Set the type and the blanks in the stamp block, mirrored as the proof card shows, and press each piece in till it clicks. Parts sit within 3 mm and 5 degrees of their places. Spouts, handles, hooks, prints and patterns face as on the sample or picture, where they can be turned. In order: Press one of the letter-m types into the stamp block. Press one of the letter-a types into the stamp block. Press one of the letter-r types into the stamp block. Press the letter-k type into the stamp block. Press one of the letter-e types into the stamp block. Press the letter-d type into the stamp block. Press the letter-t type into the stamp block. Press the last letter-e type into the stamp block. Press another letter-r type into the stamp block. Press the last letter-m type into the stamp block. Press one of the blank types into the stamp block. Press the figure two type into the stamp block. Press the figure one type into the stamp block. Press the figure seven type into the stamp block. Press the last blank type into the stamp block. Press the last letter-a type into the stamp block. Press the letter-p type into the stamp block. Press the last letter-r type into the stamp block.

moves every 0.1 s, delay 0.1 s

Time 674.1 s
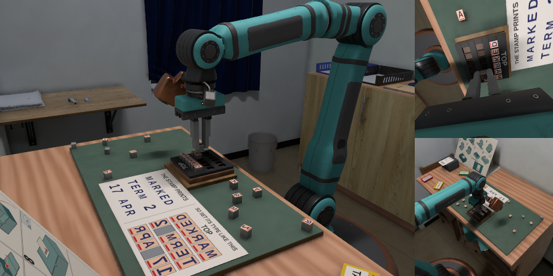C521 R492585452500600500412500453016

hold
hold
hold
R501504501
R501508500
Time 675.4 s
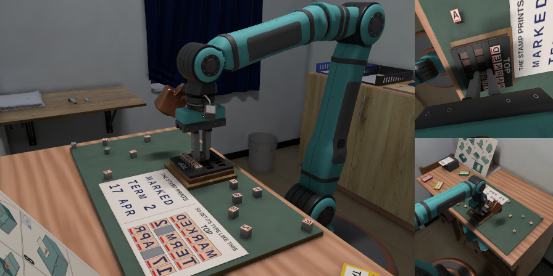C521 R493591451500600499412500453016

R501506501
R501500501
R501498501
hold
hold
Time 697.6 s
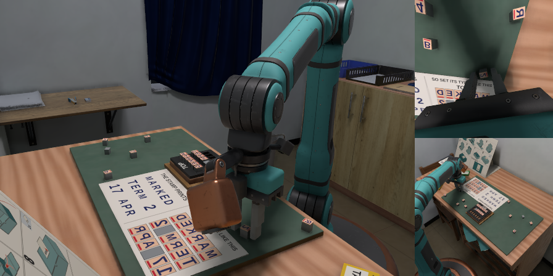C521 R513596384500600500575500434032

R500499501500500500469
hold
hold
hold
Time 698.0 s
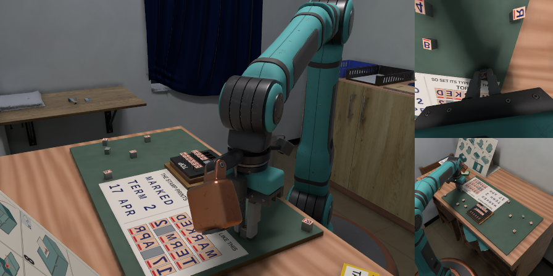C521 R513596385500600500575500434016

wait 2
R501491500
R500482502499499500500
R499471508499495500500
R496465518500490500500
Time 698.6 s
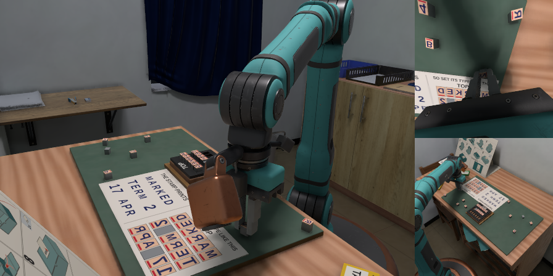C521 R513594384500600500576500435016

R491466535500479500500
R486472553500468500500
R482482569500459500500
R479490579500453500500
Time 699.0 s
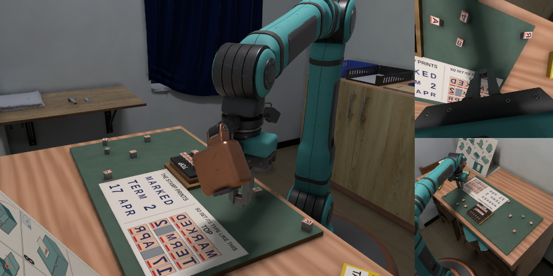C521 R510584395500600500589500454016

R478496584500450501500
R478498585501448501500
R479500582501450501500
R481502576501453500500
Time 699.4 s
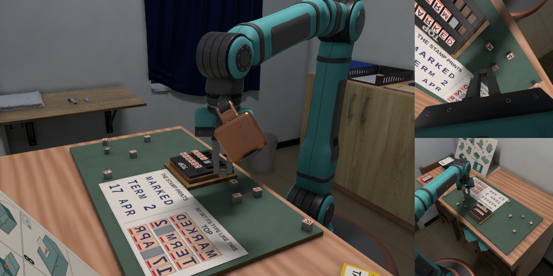C521 R504583420500600499600500505016

R484505561501463500500
R489507544501473500500
R494508526
R497507513501492500500
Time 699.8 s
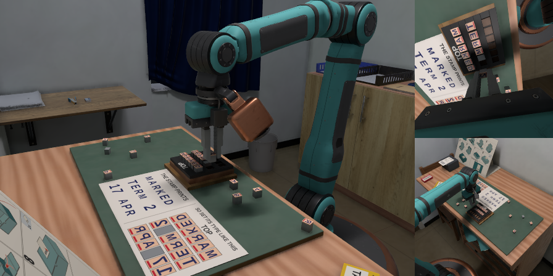C521 R499584439500600499590500545016

R499504505
hold
hold
hold
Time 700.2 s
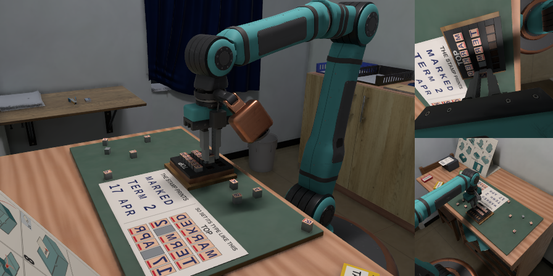C521 R498586440500600500588500547016

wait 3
R501504501
R501509501
R501512501
R501512500
R501512500
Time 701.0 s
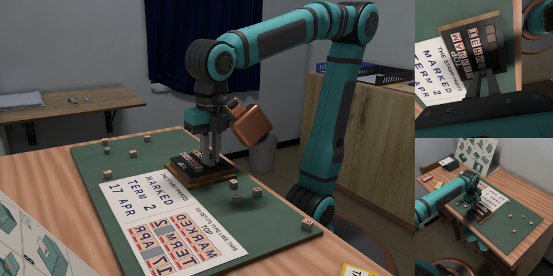C521 R498589441500600500588500547016

R501513500
R501514501
R501513501
R501513501
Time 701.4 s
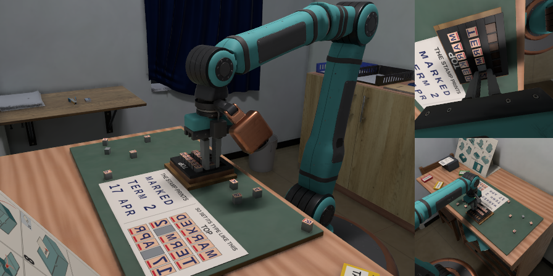C521 R498591441500600500588500547016

R501512501
R501506501
R501500501
R501499501
R501498501500500500500
hold
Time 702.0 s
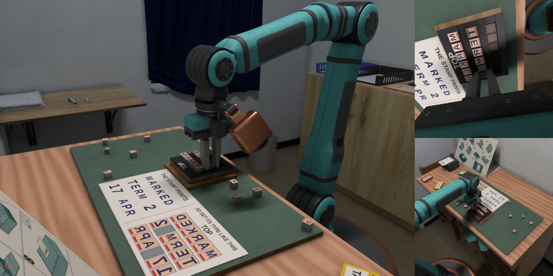C521 R498591441500600500588500547016

hold
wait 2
R500499501500500500510
R500499501500500500506
R500494501
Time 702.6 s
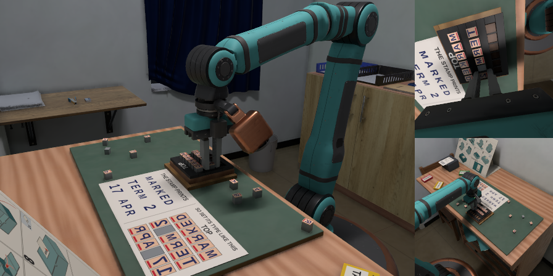C521 R498591441500600500588500547024

R500488501
R494484504
R486484509500500500510
R469487519500499500500
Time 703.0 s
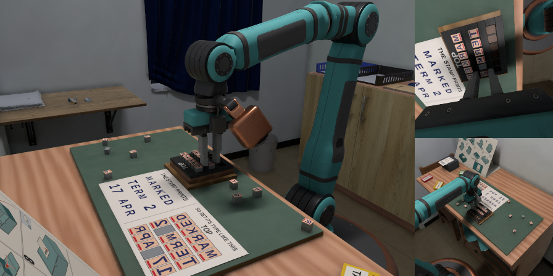C521 R498588441500600500588500547022

R452490529
R437494538500498500500
R428497543500498500500
R424499546
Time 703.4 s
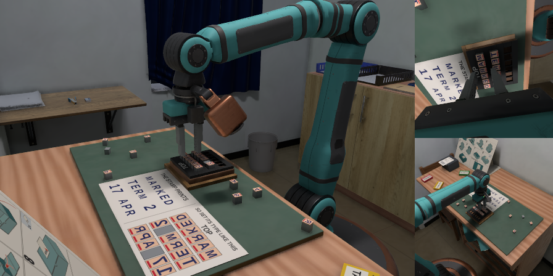C521 R483585449500600499588500548032

R423499547501498501500
R425500546501498501500
R431502543501497501500
R444505534
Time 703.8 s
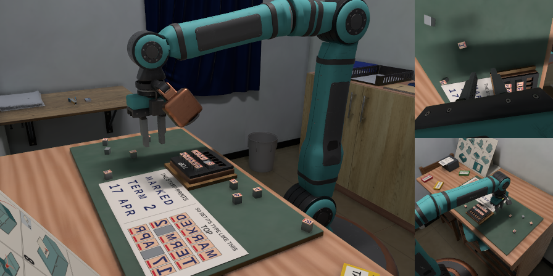C521 R460585463501600499586500550032

R460507525
R477511514
R490513507
hold
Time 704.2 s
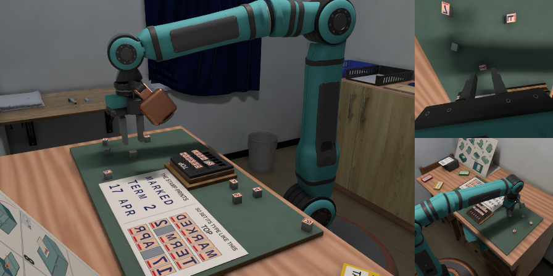C521 R447588471501600500586500552032

R501506501
hold
hold
hold
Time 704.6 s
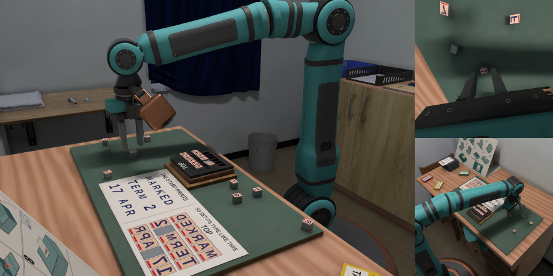C521 R447590471500600500586500552032

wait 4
R502498499
hold
hold
R501498500
hold
hold
R501506501
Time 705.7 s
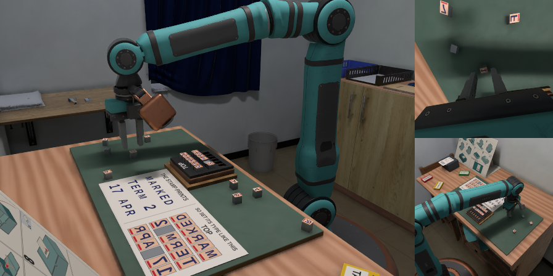C521 R447590471500600500586500552032

R501513501
R501517501
R501516500
R501510500
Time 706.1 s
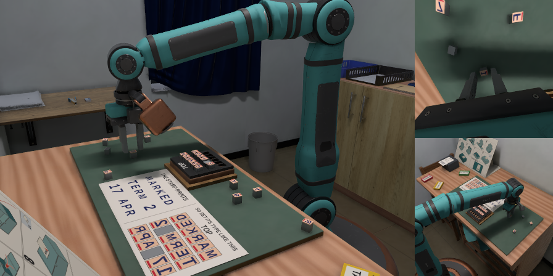C521 R447594471500600500586500552032

hold
hold
hold
R502499500500500500469
hold
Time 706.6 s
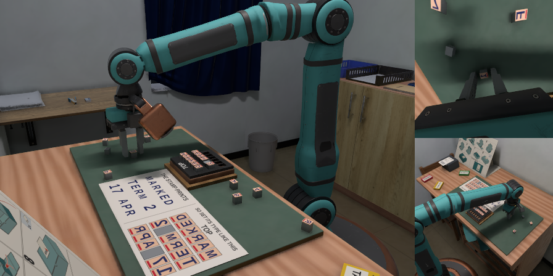C521 R447596471500600500586500552032

hold
hold
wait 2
R501491500
R502482500
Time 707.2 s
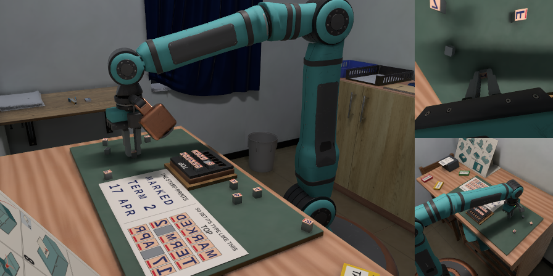C521 R447596471500600500586500552016

R509471499
R520465497
R541466494500501501500
R562471490500502500500
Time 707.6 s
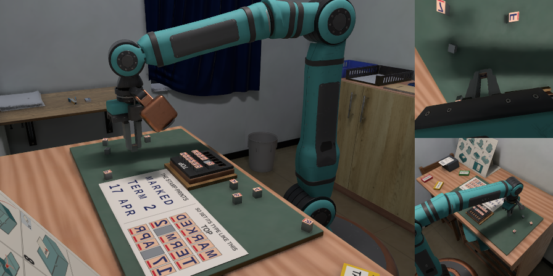C521 R448590471500600500586500552016

R580481487500503500500
R590489485500503500500
R591497485500503500500
R586501486
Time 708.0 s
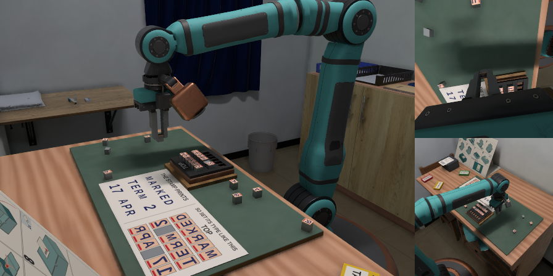C521 R469583467499600500587500550016

R569505490499502499500
R550507493
R529508496
R514507498
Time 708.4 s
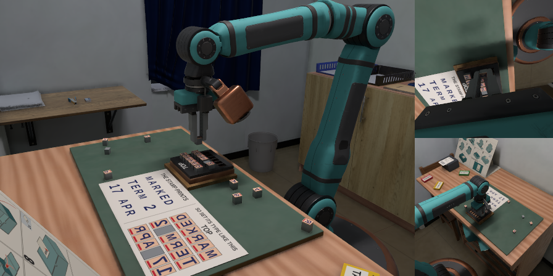C521 R492584463499600500588501548016

R506505500
hold
hold
hold
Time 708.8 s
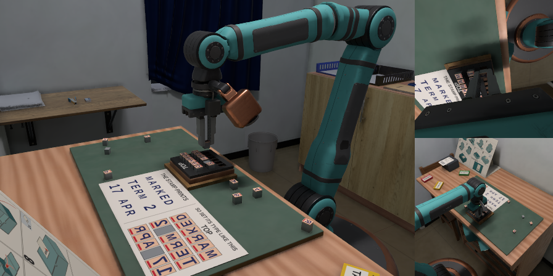C521 R496586463500600500588500547016

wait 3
R500499501
hold
hold
R500504501
R500508501
R500511500
R500511500
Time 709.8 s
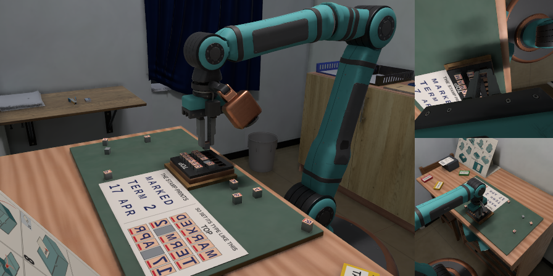C521 R496587463500600500588500547016

R501512500
R501513501
R500515501
R500514501
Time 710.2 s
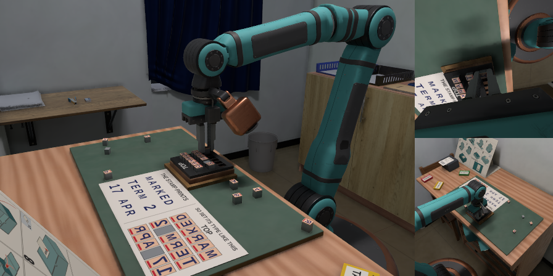C521 R496591462500600500588500547016

R500513501
R500512501
R500506501
R500500501
R500498501
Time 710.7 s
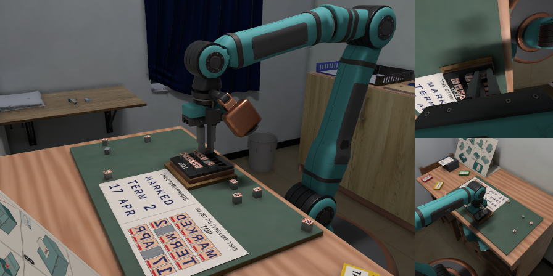C521 R496591462500600500588500547016

hold
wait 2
R500499501500501501510
R500498501500501501506
R500494501
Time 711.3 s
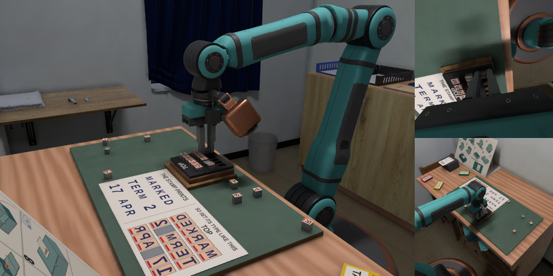C521 R496591462500600500588500547017

R499488502500501500500
R493484504500506500500
R483484508500514500510
R464487516500529500500
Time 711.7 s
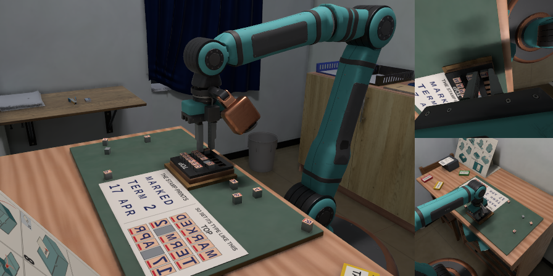C521 R495589463500600500589500546022

R445491524500543500500
R428494531500557500500
R418497536500565500500
R413499538500570500500
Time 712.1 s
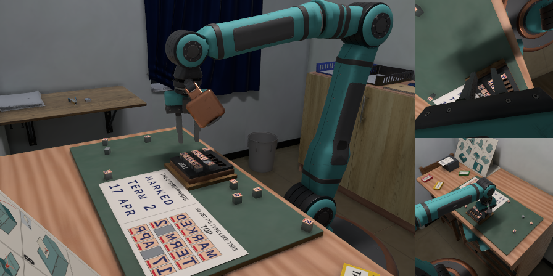C521 R481585468500600500600500509032

R410499540500571500500
R410499540501572501500
R410500540501571501500
R414501538501569501500
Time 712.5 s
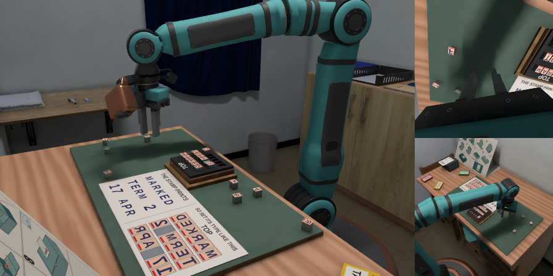C521 R454585480501600499579499439032

R420502535501563501500
R436505528501551501500
R455507520501536501500
R475511511501521501500
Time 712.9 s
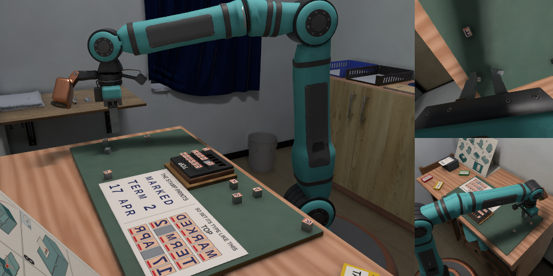C521 R427586492501600499516499401032

R489512505
R496510502
hold
hold
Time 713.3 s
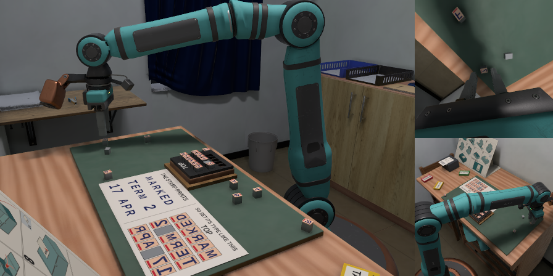C521 R422589494500600500503500400032

hold
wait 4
R502498499
hold
hold
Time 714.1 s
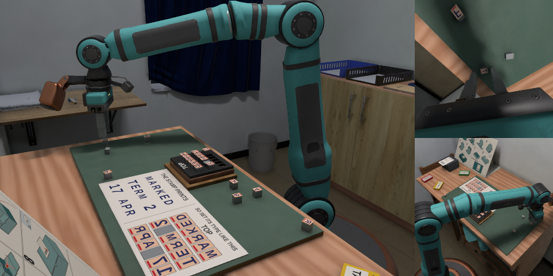C521 R422590494500600500504500400032

hold
hold
R502506501
R502512501
R502516501
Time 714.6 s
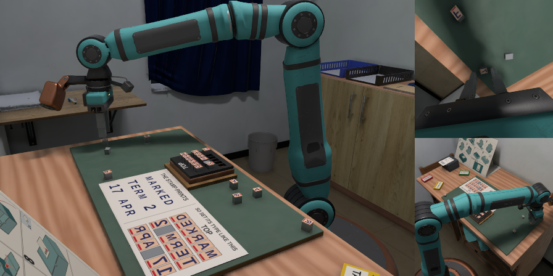C521 R422590494500600500504500400032

R501515500
R501510500
hold
hold
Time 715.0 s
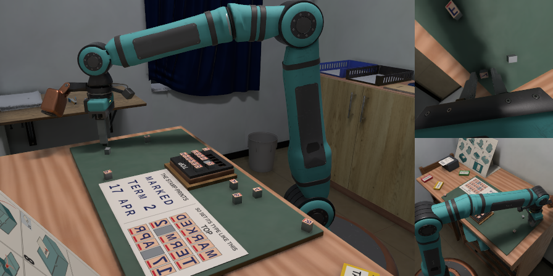C521 R422595494500600500504500400032

hold
R502499500500500500469
hold
hold
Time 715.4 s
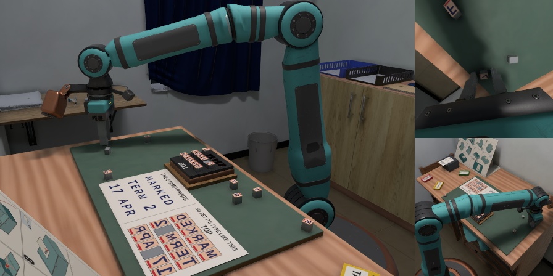C521 R422596494500600500504500400023

R501498500
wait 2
R501491500
R502482500500501500500
R508471497500503500500
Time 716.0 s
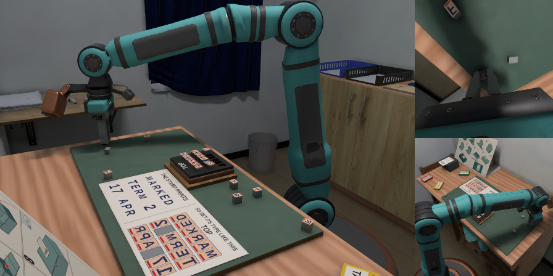C521 R422595494500600500504500400016

R517465493500507500500
R533466486500513500500
R549471479500520500500
R564481472500526500500
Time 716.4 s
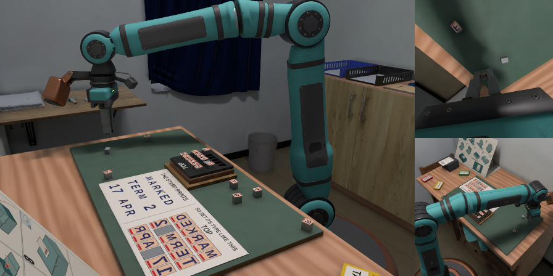C521 R428586491500600500495500400016

R573489467500530500500
R578495465500532500500
R579498465500532500500
R580498465499533500500
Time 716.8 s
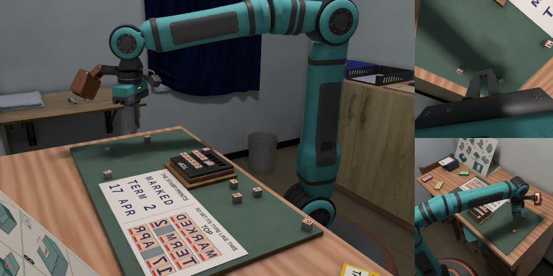C521 R449582481500600500464500407016

R580499465499533500500
R580499464499533500500
R579499464500532499500
R576500466500531499500
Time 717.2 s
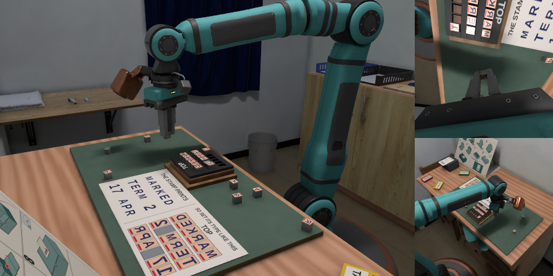C521 R473582470499600500434499425016

R570502469499529499500
R556505476499523499500
R540507482499517499500
R523507490
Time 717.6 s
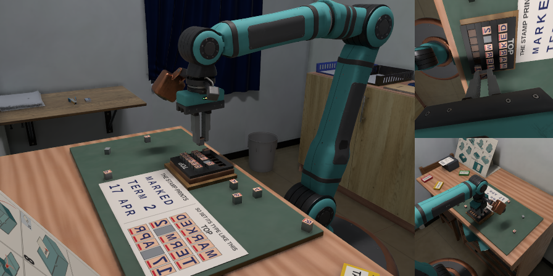C521 R494583461499600500415499448016

R511507495
hold
hold
hold
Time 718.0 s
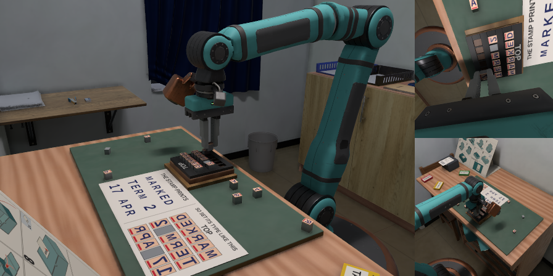C521 R498586459500600500412500453016

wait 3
R500499501
hold
hold
R500504501
R500508501
R500511501
R501512500
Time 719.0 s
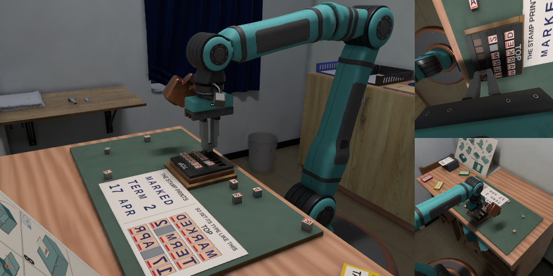C521 R498587459500600500412500452016

R501513500
R501514500
R500514501
R501513501
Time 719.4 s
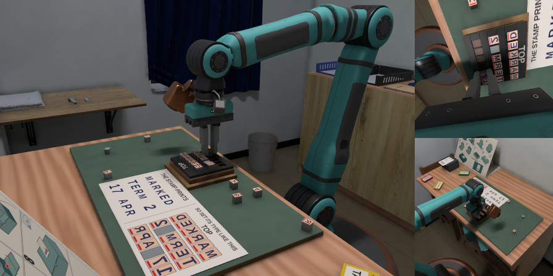C521 R498591459500600500412500452016

R500513501
R500512501
R500506501
R500500501
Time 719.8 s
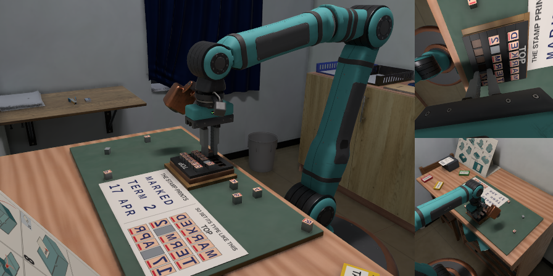C521 R498591459500600500412500452016

R500498501
hold
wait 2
R500499501500500501510
R500498501500500501506
